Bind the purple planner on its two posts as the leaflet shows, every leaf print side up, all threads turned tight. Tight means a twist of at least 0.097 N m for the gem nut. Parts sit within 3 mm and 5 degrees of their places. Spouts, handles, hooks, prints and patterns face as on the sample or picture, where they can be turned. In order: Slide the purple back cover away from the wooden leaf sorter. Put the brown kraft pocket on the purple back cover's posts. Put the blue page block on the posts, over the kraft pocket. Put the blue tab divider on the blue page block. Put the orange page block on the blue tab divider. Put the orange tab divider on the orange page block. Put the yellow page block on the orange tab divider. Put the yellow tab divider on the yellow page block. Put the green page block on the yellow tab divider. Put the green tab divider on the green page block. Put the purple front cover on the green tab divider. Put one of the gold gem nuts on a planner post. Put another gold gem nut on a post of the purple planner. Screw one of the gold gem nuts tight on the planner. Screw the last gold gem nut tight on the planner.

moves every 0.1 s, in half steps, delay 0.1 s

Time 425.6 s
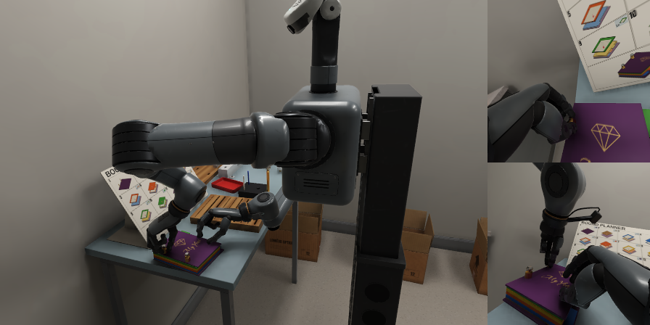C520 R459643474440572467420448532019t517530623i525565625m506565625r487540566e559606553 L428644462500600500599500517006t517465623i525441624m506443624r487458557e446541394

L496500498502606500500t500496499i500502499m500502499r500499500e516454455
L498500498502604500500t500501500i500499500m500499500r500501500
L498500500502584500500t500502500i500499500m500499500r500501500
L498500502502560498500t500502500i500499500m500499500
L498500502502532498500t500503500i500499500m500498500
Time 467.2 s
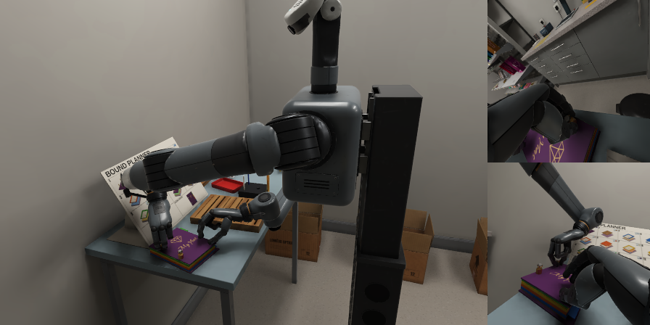C520 R460643473440573466420449532019t517529623i525565625m506565625r487540566e559606552 L424644468500600500465500594006t518466623i525441625m506446624r487460561e450564421

L494500501500548500500t500483494i499512496m500506497
Rt491485501 L494500501500532500500t501481493i499513495r500499498
Lt501481493i499514495
Lt501480493i499515494m500506497r500499499
L494500501500500500500r500499499
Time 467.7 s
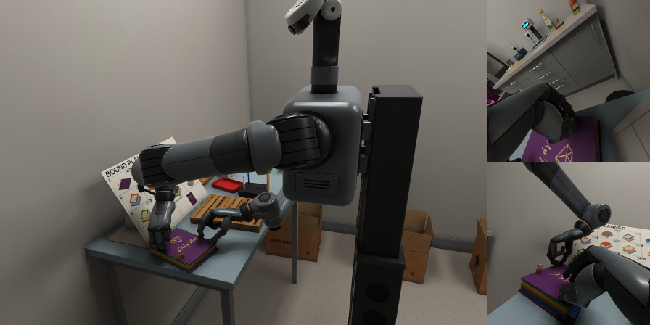C520 R460643473440573466420449532018t517530624i525565625m506565625r487540566e559606552 L424644468500600500503500600004t517464622i525440625m506448623r487459558e448561419

Rt491484501
Rt491484500 Lt500489496i499509497m500503498
Lt500499500i500501500m500500499r500501501
Lt500501500i500499500m500499500
Rt491484501 Lt500501500i500499500m500498500
L492502501t500501499i500498499m500497500
Lt500502499i500498499m500497500
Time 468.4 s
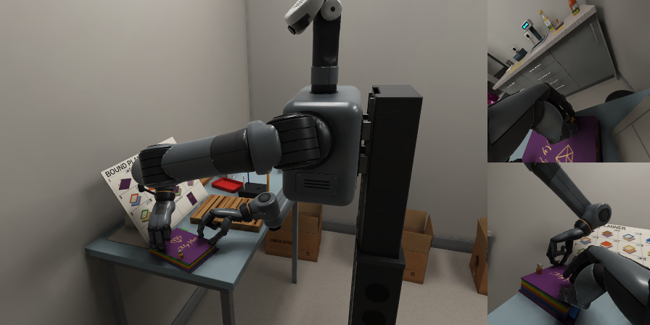C520 R460643473440573466420449532019t517530623i525565625m506565625r487540566e559606552 L424644468500600500504500600008t517467623i525438625m506446623r487459558e448561419

L494502501t500505500i500496500m500490501r500500503
Rt491483501 Lt500505500i500498500m500489501r500501505
Lt500503501m500489501r500501506
Lt500500501m500497501r500500505
Lr500500504
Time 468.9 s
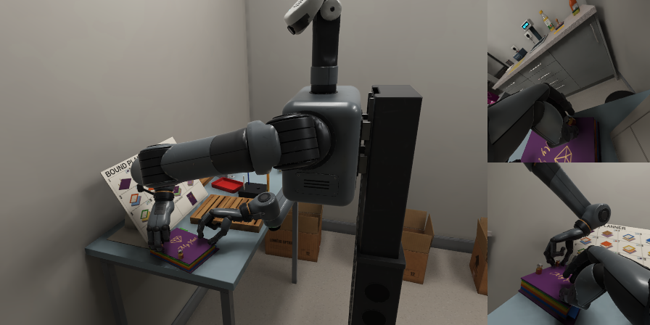C520 R460643473440573466420449532019t517529623i525565625m506565625r487540566e559606552 L423644468500600500504500600021t517472623i525435624m506433624r487460563e448561419

Lm500502500
hold
Lm500501500
Rt491484502
L496502502
Lt500495500i500504500m500505500
Rt491484501 L494502501
Lt500495500i500504500m500505500
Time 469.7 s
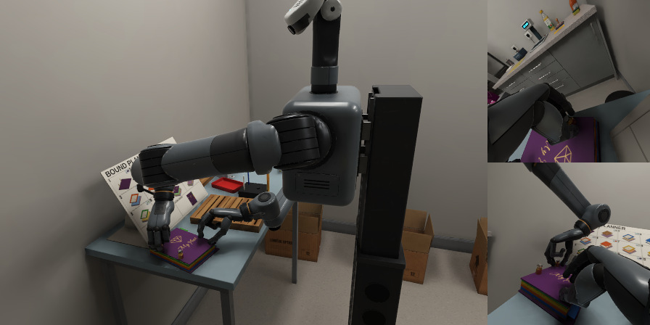C520 R460643473440573466420449532019t517530624i525565625m506565625r487540566e559606552 L423644468500600500503500600015t517469624i525437625m506438625r487460566e448561419

L496502502t500495500i500505500m500505500
Lt500495500m500500499
Lt500500499m500500499
Lt500493498i500502499m500505498
Rt491483500 Lt501487496i500505498m500509498r500500497
Lt501486496i500506498m500509497
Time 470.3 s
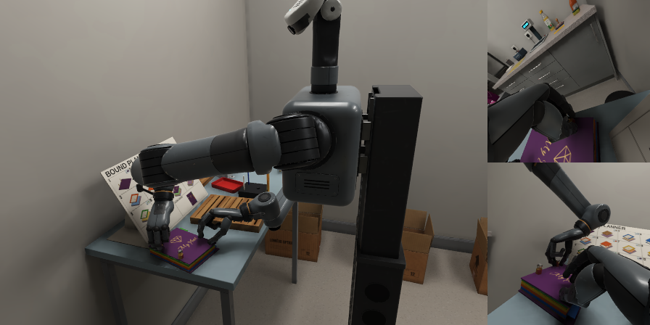C520 R460643473440573466420449532019t517530624i525565625m506565625r487540566e559606552 L423644468500600500503500600008t517465624i525441625m506440625r487460566e448561419

Lr500500497
Rt491483501 Lr500500497
Lr500500497
Lr500500497
hold
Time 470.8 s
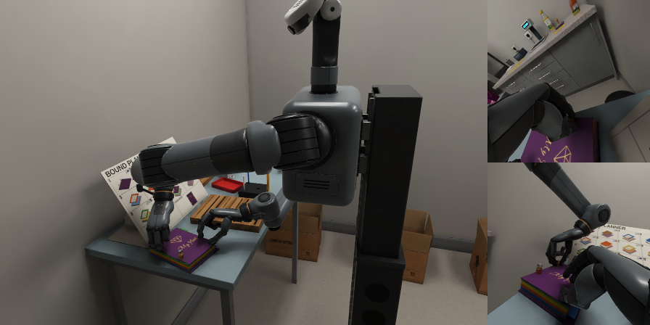C520 R460643473440573466420449532019t517529623i525565625m506565625r487540566e559606552 L423644468500600500503500600007t517465624i525441625m506441625r487460561e448561419

Lr500499497
hold
L496504502
Lr500499499
Lt501486495i500506498r500499499
Rt491483502 Lt502484494i499507497m500509496r500499499
Lt502479492i499509496m500511495
L498504502500510500500t504468484i499516493m500517491
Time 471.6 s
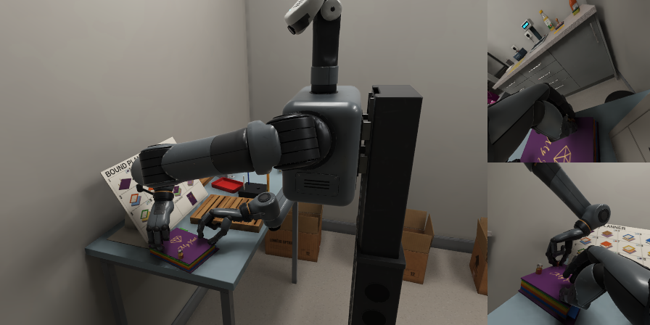C520 R460643473440573466420449532019t517529623i525565625m506565625r487540566e559606552 L423644469500600500503500600006t517464623i525442624m506441625r487458557e448561419

L498504502500522500500t506462479i498519492m500520489
L498504502500534500500t505466482i499517493m500518490r500499500
L498504502500544500500t503470486i499514495m500517492
L496502502502540500500t502472487i499513495m500516492
L496502502502530500500t501469484i499515493m500517491
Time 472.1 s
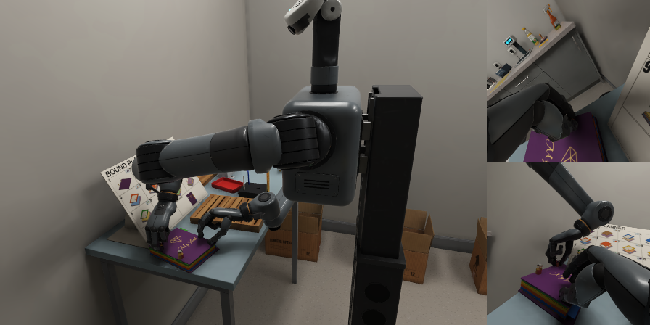C520 R460643474440573466420449532019t517530624i525565625m506565625r487540566e559606552 L423645469500600500531500595004t520462623i524442624m506441624r486457557e448558417

L496504502500518500500t500471486i499514494m500516492
Lt501467483i499516493m500518491
Lt501464480i499518492m500520489
Lt501462478i498519491
L496502502502502500500
Rt491482500 L496504502502528500500t501463479m500521489
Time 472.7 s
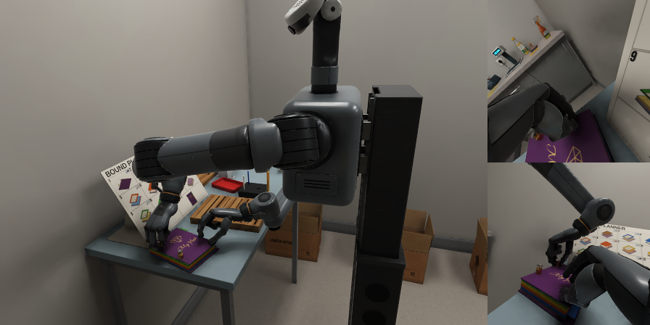C520 R460643474440573466420449532019t517530624i525565625m506565625r487540566e559606552 L423645469500600500541500591003t520462623i524443624m506441624r486457557e447556416

L496504502502554500500
L496504502502544502500
hold
Rt492482501 L494504503500504500500
Lt498463479m500519489
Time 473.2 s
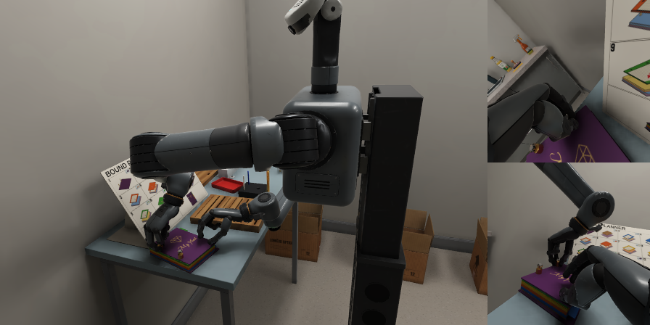C520 R460643473440573466420449532019t517530623i525565625m506565625r487540566e559606552 L423645468500600500564500577003t521462623i524443624m506443624r486457557e446552413

hold
Lt499470485i499515494m500516492
Rt492482502 L494504501502496500500t498488495i500506498m500506497
L494504501502490500500t500501500i500499500m500499500
L494504501502482500500t500501500i500499500
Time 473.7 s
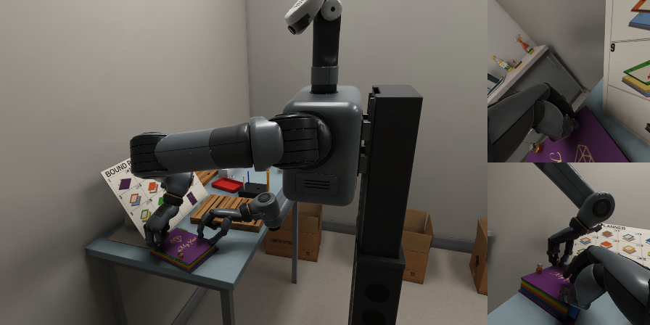C520 R460643473440572466420449532019t517529622i525565625m506565625r487540566e559606552 L423645469500600499563500578003t521462623i524443624m506442624r486457557e446553413

L496504502502476500500t500501500i500498500m500498500
L496504502500476500500t500501500i500498500m500498500
Rt492479501i500503500m500503500 L496504502500482500500t500505500i501494500m500495500r500500501
R497512506t492472500i501509500m500509500 L498494502500490500500t498511500i501490500m500490500r500501504
R498502504t492476501i500503500m500503500 L498480500t497507500i500497500m500495500r500501505
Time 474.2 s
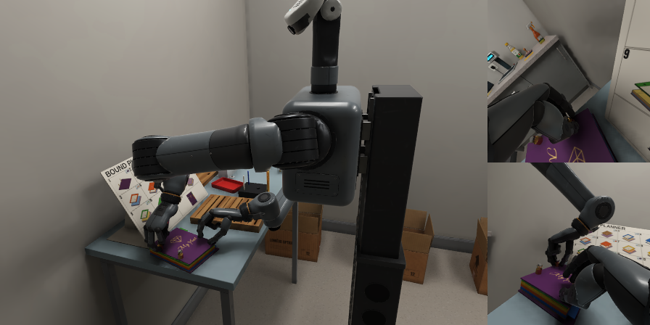C520 R460643474440573466420449532021t517529623i525566625m506566625r487540566e559606552 L423645469500600500547500588013t521467623i525437624m506437624r486457557e447555415

R500480504t492471499i501506500m500506500 L500456500t497507500i500495500m500494500r500501505
R504458502t493469498i501507500m500507500 L506436499t498508500i501491500m500492500r500501505
R504432500t496475497e497488512 L521422494t499510500i501488500m500490500r500501504
R502414500t503499500e492486515 L533414489i501492500r500501503
R500408500t506516502e491488513 L542414486r500501502
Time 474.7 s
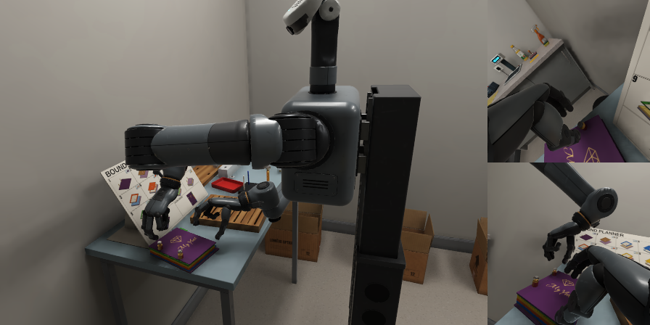C520 R459631474440573467420449532066t510495622i526577625m506577625r487540566e559605554 L425629468500600500547500588040t517481623i526424624m506424624r487459565e445547411

R498410500t506519502e487492509 L544420486e502438478
R500430500t504514500e487496507 L535440489e505438490
R502456502e490498503 L523460492e506450499
R500480502 L512482497e504472500
R498492500
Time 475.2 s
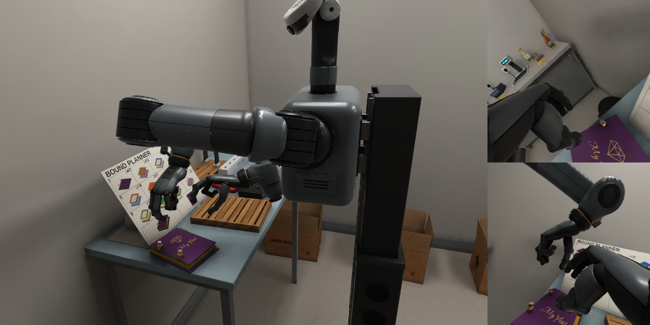C520 R460613474440573467420449532046t517516624i526578625m506578625r487540566e556603557 L434613465499600500547500588044t517483623i526423624m506422624r487460567e446532406

L500502500
hold
hold
R502502500
L502500500
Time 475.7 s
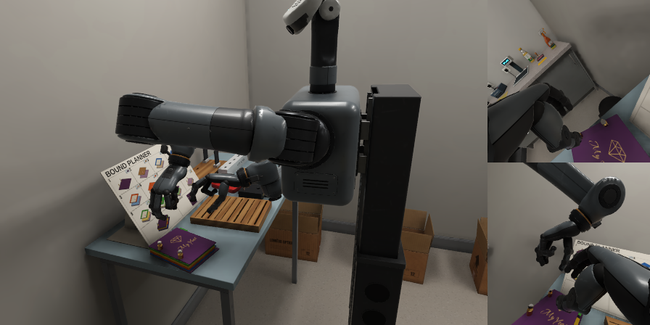C520 R459613474440573467420449532045t517516623i526578625m506578625r487540566e556603557 L434613465500600500547500588044t517483623i526423624m506422624r487460567e446531407

L504498500
hold
hold
hold
hold
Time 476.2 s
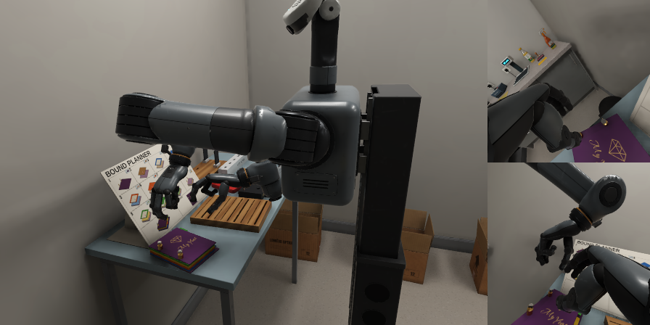C520 R459613474440573467420449532045t517516623i526578625m506578625r487540566e556603557 L435612465500600500547500588044t517483623i526423624m506422624r487460567e446531407

hold
hold
hold
hold
hold
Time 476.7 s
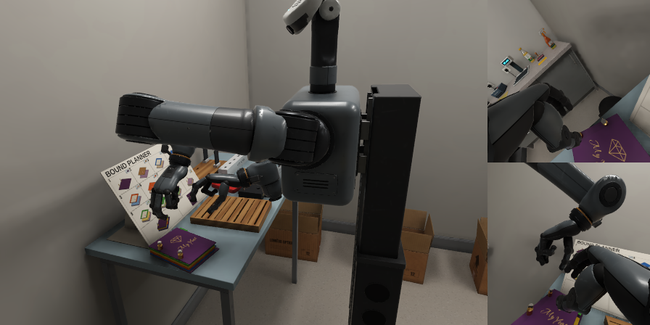C520 R459613474440573467420449532045t517516623i526578625m506578625r487540566e556603557 L435612465500600500547500588044t517483623i526423624m506422624r487460567e446531407

done
